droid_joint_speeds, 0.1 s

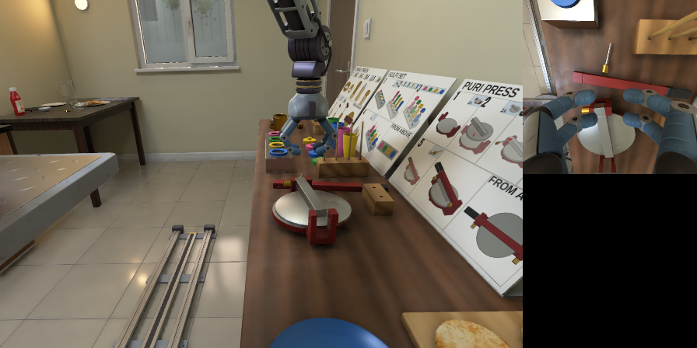R joints -54 60 75 0 44 51, 610 550 99, 0 0 -100, 100 4 0, 34, tips 18 -25 131, 18 25 131, -18 26 130, -18 -25 131. Torso joints 535. Base. Camera 508 -172 331, -2 93 -37, 100 1 -3

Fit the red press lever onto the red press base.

[0.10, 0.21, -0.38, -0.06, 0.28, 1.49, 0.73, 0.000, 0.000, 0.000, 0.000, 0.000, 0.000, 0.000, 0.000, 0.000, 0.000, 0.000, 0.000, 0.000, 0.000, 0.000, 0.00]
